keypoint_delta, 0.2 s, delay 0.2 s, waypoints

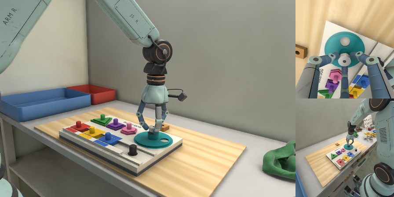R 29 265 677, 0 100 0, -73 0 -69, 33, tips 0 -25 147, 21 11 147, -21 12 146. Base. Camera 1130, 1 24 97, 100 -3 0

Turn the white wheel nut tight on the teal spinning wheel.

R500499500485500517513500483t500497500i504502500m498501500 B500500500
